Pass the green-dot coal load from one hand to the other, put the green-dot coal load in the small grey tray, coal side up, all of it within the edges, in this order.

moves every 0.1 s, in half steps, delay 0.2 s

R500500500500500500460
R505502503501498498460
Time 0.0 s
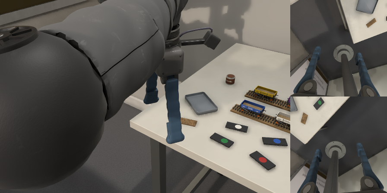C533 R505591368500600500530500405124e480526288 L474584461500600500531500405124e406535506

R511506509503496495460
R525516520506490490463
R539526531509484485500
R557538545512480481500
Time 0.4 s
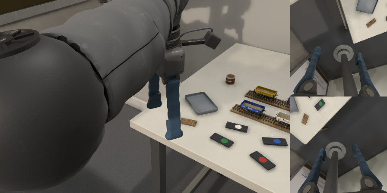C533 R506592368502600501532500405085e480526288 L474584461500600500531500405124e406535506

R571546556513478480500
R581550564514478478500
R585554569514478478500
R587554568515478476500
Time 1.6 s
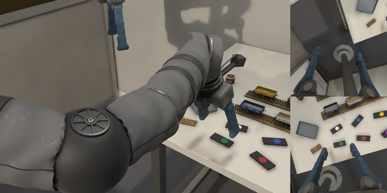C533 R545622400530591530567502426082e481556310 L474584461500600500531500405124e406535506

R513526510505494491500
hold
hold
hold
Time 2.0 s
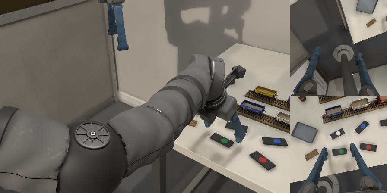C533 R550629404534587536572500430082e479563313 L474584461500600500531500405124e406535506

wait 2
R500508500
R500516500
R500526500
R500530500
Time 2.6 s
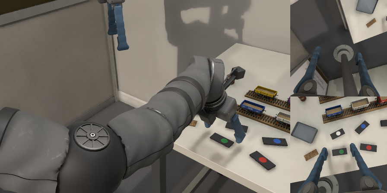C533 R550630404535587536572500430082e479563313 L474584461500600500531500405124e406535506

R500528500
R501522498
hold
hold
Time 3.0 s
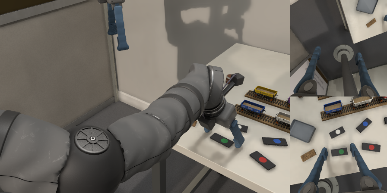C533 R550634404535587536572500430082e478566314 L474584461500600500531500405124e406535506

hold
R500502500500500500477
hold
hold
hold
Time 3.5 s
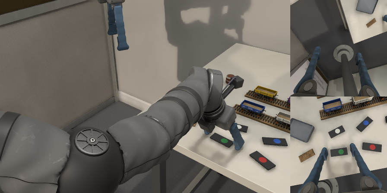C533 R550636404535587536572500430082e478566314 L474584461500600500531500405124e406535506

hold
R501502498
hold
hold
R500496500 L504500498498502496460
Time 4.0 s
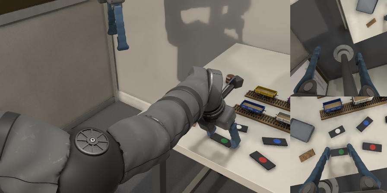C533 R550636404535587536572500430061e478566314 L474584461500600500531500405124e406535506

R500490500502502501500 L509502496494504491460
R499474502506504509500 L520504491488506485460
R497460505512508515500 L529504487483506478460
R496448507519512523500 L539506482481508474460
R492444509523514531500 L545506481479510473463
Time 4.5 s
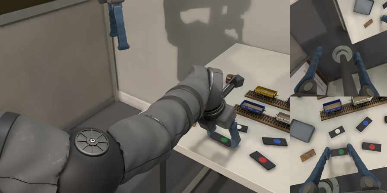C533 R550634404534587537571502430061e478566313 L476584460504600497529496404101e405537507

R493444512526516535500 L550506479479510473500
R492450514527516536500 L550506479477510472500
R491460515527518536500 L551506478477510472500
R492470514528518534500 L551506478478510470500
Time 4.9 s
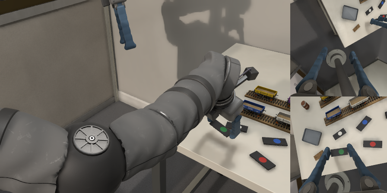C533 R549625405523586545563523426061e479563312 L484585457519597484522480405071e402545508

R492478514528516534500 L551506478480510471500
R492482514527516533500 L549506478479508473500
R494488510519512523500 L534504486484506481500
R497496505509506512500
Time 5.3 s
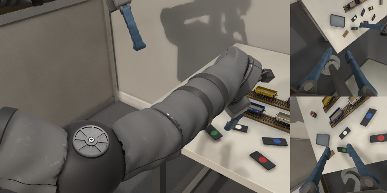C533 R547619408510581558547547426059e479563313 L493586453534589470511464407047e399554507

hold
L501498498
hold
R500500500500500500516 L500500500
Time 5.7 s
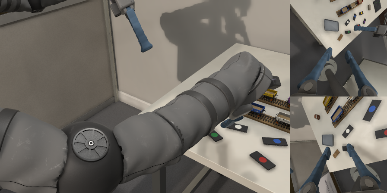C533 R546617409505577564538558428059e479564314 L497587451540584463505457410047e398558507

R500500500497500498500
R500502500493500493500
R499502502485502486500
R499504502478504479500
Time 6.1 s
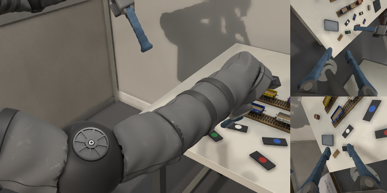C533 R546617409506577563538557427060e479564314 L497587451540584463505457410047e398558507

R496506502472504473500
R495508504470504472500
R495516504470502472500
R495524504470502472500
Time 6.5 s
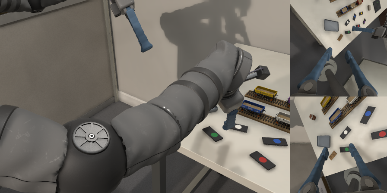C533 R546618409517584552543541419075e480562313 L497587451540584463505457410047e398558507

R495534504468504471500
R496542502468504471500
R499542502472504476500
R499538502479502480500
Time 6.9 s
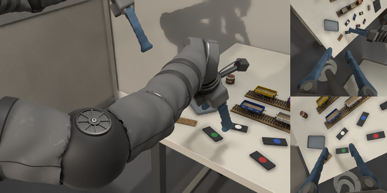C533 R545622410531587537547520414075e480560315 L497587451540584463505457410047e398558507

R500528500485502486500
R497518501
R500508500
hold
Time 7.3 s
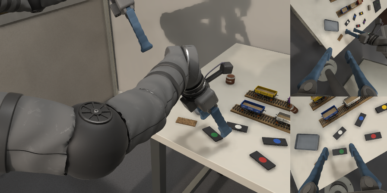C533 R545629410544587524546501411075e479561320 L497587451540584463505457410047e398558507

hold
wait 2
R500506500
R500514500
R500526500
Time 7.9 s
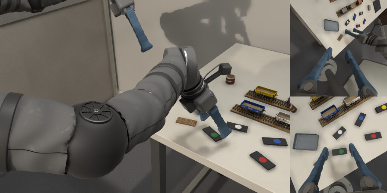C533 R545630410544587523546500411075e479562321 L497587451540584463505457410047e398558507

R500532500
R500528500
R500520500
hold
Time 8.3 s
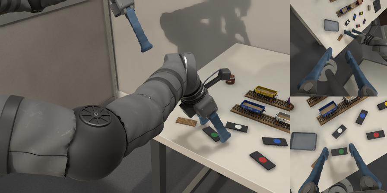C533 R545634410544587523546500411075e479564322 L497587451540584463505457410047e398558507

R500504500
hold
R500502500500500500490
R500502500500500500490
R500502500500500500490
hold
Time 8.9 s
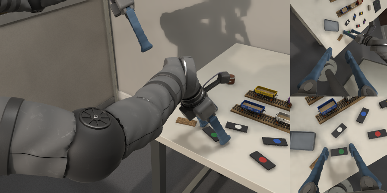C533 R545636410545587523546500411075e478565322 L497587451540584463505457410047e398558507

R502502501500500500488
hold
hold
hold
hold
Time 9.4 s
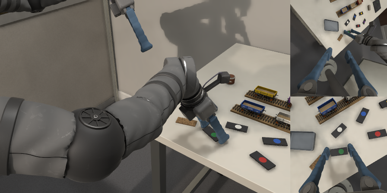C533 R545636410544587523546500411065e478565322 L497587451540584463505457410047e398558507

hold
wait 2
R501496498 L503500499499502497500
R500490500503500502500e505488496 L507500497497502493500
R500474500507502507500 L515498495493504489500
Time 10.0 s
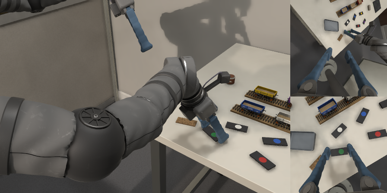C533 R545636410544587523546500411061e478565322 L497587451540584463505457410047e398558507

R500458504515506514500 L521498492489506484500
R499446506524508522500 L530498490487506480500
R499438509531510526500 L533498488487508480500
R499438509534512528500 L536498487488508478500
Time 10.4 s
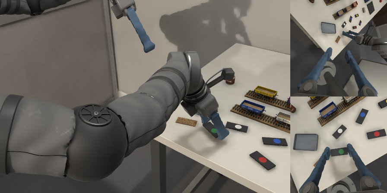C533 R545631411540587527544508411061e479562320 L500587450545579458499453412047e397561507

R498444511535512531500 L537498485488508478500
R499454509535512531500 L536498487486506477500
R498464511535510531500 L537498485485506479500
R498470511536510529500 L537498485487506480500
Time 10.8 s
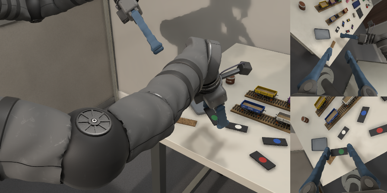C533 R545620412527586543534533412061e480560316 L506586448552569449488447416047e397567505

R498474511536510529500 L537498485487506480500
R499474509535512531500 L537496485488506478500
R500474512535512531500 L536498487486506477500
R500474512534512528500 L536496487486508477500
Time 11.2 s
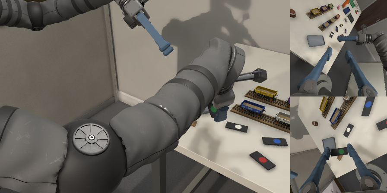C533 R544615414515579559520556420061e479562313 L513586445558557442478442421047e398573501

R498476511534512528500 L536498487488508478500
R499474509536512529500 L536498487487506480500
R499474509535510531500 L537496485487506480500
R501474510535510531500 L537498485487506480500
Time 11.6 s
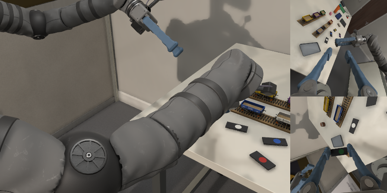C533 R544610416506567574502574433061e478566312 L520585443561544434466440428047e400579496

R501474510536510529500 L536496487488506478500
R501472510536512529500 L536498487488506478500
R500472507536512529500 L534496486486506477500
R502472508534512528500 L536498484485506479500
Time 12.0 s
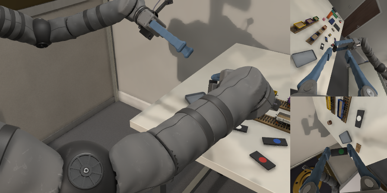C533 R544606418500550587483585451061e476571312 L526585440563531429455439434047e404585490

R501474510533512530500 L537498483487508480500
R501472510535512531500 L539500479487508480500
R502474508535512531500 L540502473488506478500
R501474506536512529500 L541508464487506480500
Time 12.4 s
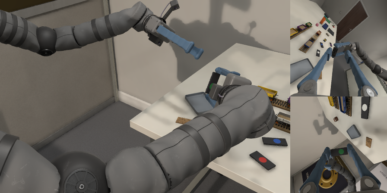C533 R544601419500533594466589469061e474576313 L532584438563518424446440441047e409589481

R503474507536512529500 L539510460487506480500
R503476507536512529500 L533510462489504484500
R503478507534512528500e470542522 L523508467492504486500
R501484503528510524500e473540521 L514506478
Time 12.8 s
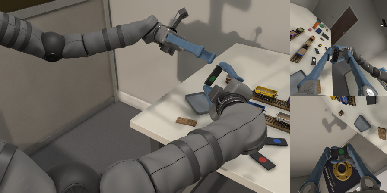C533 R544596421503510599445584494061e470582314 L540585432560501420434444450047e418590470

R499490502520506517500e477532519 L507504488
hold
R500498500505502503500
L500502500
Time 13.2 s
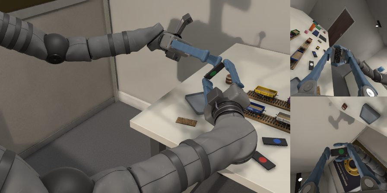C533 R545593422508495600434575509061e466589318 L542586428559497419431446452047e422589464

hold
hold
hold
L501502494
L504506486
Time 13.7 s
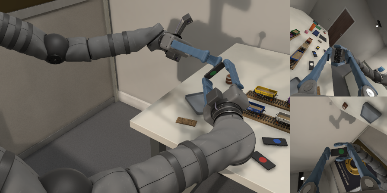C533 R545593422509494599434574511061e465590318 L542587428559497419431446452047e422589464

L507510474500498500500
L510514469
L508512472
L507510481
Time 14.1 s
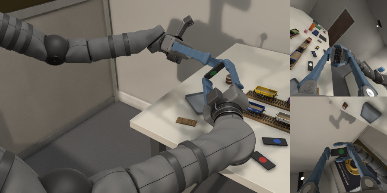C533 R545593422509494599434574511061e465590318 L543588425559497419431446452047e422590463

hold
hold
L500500500
L500500500500500500477
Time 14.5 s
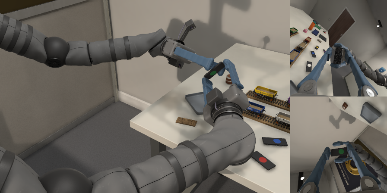C533 R545593422509494599434574511061e465590318 L544589422559497420431446452047e423590460

hold
hold
hold
hold
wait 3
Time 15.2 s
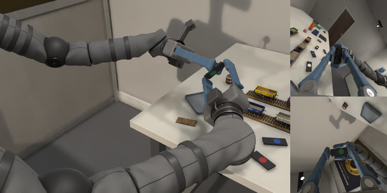C533 R545593422509494599434574511061e465590318 L544589422559497420431446452027e423590460

R500500500500500500513
hold
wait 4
R501500498500500500540
R502502492500500500540 L499500502502500501500
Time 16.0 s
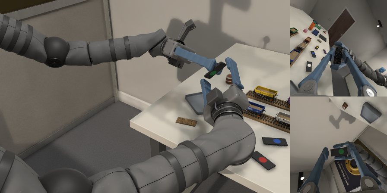C533 R545593422509494599434574511074e465590318 L544589422559497420431446452026e423590460

R506506483500500500534 L498502508506500501500
R510508469 L496506514514500504500
R514506459e500502493 L496512521525500509500
R515500453e501500491 L497520528535502512500
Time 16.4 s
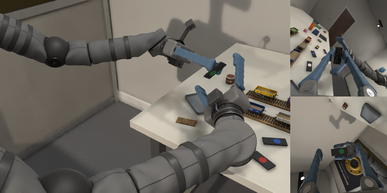C533 R545593420509494599434574511124e465589318 L544590422559498420432446451026e423590461

R515494457 L497530536541502514500
R514488462 L496538540543502515500
R511480471 L497544538543502515500
R506474483 L500544538544500513500
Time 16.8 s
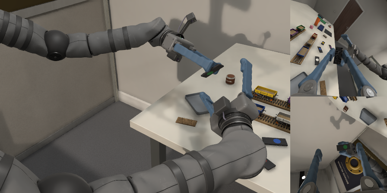C533 R548594413509494599434574511124e465590315 L543593427558517421435452442026e423586467

R502470492 L500546535545502514500
R499472497 L500546535545502514500
R500478500 L500546535544502516500
R500486500 L500548535544500516500
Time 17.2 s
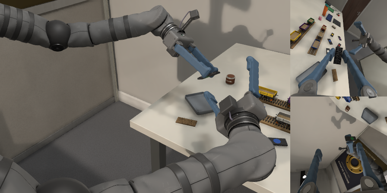C533 R549590409509494599434574511124e466589312 L543601433555542428438464431026e424580472

R500492500 L500552535544500516500
L500562535544500516500
R500498500 L501568533544502513500
L499574532544502513500
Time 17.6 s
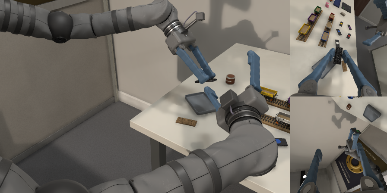C533 R549587409509494599434574511124e466588311 L543610440550565442440478423026e427574474

L499570525541500514500
L499560521533500511500
L500542512524500507500
L500526507
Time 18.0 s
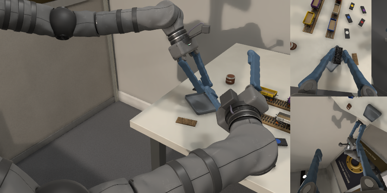C533 R549586409509494599434574511124e466588311 L543622445543581461440493420026e431570470

L501512503
hold
hold
hold
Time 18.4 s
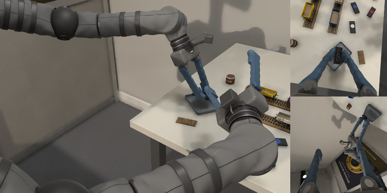C533 R549586409509494599434574511124e466588311 L543628447540586469440500420026e433570467

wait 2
L498506499
L497514501502500501500
L496526502
L496534502
L497532501
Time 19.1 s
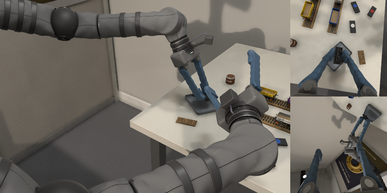C533 R549586409509494599434574511124e466588311 L543629447540586470440500420026e433570467

L500522500
hold
hold
hold
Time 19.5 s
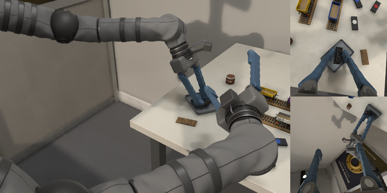C533 R549586409509494599434574511124e466588311 L542634447540587470440500420026e433572466

L500500500500500500507
hold
hold
hold
L500498500
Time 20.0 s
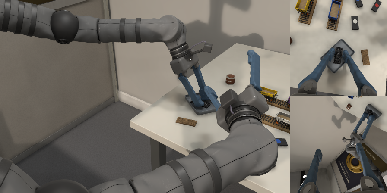C533 R549586409509494599434574511124e466588311 L542635447540587470440500420033e433572465

L500492500
L497482501
L491458499
L482436496500500500540e483488543
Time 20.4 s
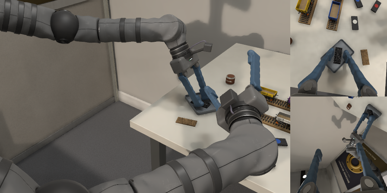C533 R549586409509494599434574511124e466588311 L542634447540587470440500420033e433572466

L470410491500500500540
L459394491500500500540
L452394490499500502540
L452406490499500502540
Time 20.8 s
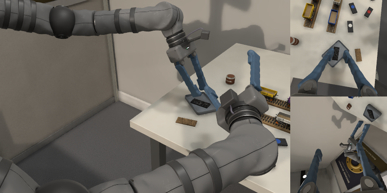C533 R549586409509494599434574511124e466588311 L539622446540587471441501420035e430570472

L464434490499502502540
L476458493499502502540
L488480497499502502540
L495492497497500501540
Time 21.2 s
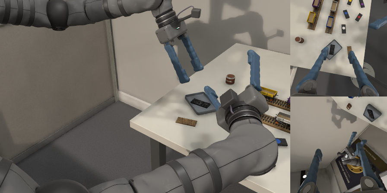C533 R549586409509494599434574511124e466588311 L531607445541587471441501419073e425567481

L498500499499500502540
L500502500500500500537
hold
hold
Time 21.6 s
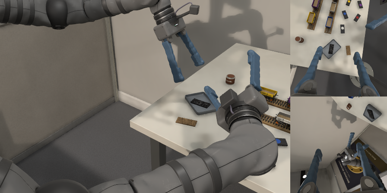C533 R549586409509494599434574511124e466588311 L530605444540587470441500420113e425566483

hold
hold
hold
hold
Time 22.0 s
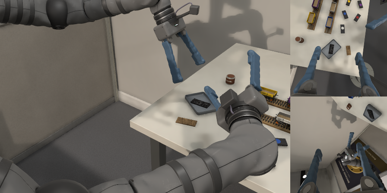C533 R549586409509494599434574511124e466588311 L530605444540587471440500420124e425566483

hold
hold
hold
hold
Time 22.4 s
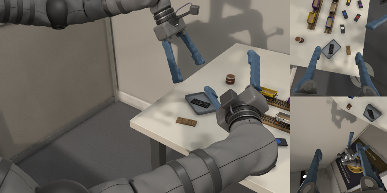C533 R549586409509494599434574511124e466588311 L530605444540587471440500420124e425566483

done
